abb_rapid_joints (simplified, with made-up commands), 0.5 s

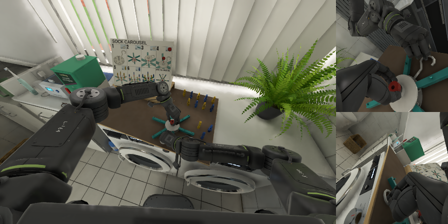R joints 45 35 -86 123 6 -52 36, 401 30 23, 35 9 -93, 47 84 26, 0, tips 18 37 68, 14 41 105, 5 37 62, -9 34 56, -19 33 50. L joints 81 15 -102 64 127 -70 -90, 502 -8 62, 0 0 -100, 62 78 0, 19, tips 13 -23 104, 20 -53 105, 6 -55 105, -8 -36 48, -18 -35 43. Torso joints 804. Base. Head 2 49. Camera 133 2 580, 65 3 -76, 4 -100 0
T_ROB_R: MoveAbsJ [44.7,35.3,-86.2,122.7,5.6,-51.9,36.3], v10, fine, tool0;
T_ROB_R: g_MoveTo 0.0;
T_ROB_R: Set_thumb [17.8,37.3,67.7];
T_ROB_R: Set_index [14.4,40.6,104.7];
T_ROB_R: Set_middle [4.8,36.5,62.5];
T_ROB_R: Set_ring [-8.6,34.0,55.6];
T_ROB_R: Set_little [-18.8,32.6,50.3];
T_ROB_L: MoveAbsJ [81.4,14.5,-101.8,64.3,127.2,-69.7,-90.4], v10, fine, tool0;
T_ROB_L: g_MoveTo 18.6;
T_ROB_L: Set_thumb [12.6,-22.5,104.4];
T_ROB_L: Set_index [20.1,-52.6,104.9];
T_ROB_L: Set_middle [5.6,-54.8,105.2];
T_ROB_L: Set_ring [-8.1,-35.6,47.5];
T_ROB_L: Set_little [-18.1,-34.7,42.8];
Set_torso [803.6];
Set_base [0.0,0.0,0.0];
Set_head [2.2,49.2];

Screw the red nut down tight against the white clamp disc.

T_ROB_R: Set_thumb [17.4,36.9,67.0];
T_ROB_R: Set_index [14.2,39.7,104.9];
T_ROB_R: Set_middle [4.8,36.5,62.4];
T_ROB_R: Set_ring [-8.6,34.0,55.5];
T_ROB_R: Set_little [-18.5,32.6,50.6];
T_ROB_L: MoveAbsJ [81.2,13.4,-101.7,62.6,127.3,-71.9,-92.9], v20, fine, tool0;
T_ROB_L: g_MoveTo 21.4;
T_ROB_L: Set_thumb [12.2,-20.9,104.5];
T_ROB_L: Set_index [20.3,-54.2,105.1];
T_ROB_L: Set_middle [5.8,-56.4,105.4];
T_ROB_L: Set_ring [-8.2,-35.0,48.1];
T_ROB_L: Set_little [-17.6,-33.9,43.3];
Set_base [0.0,0.2,0.0];
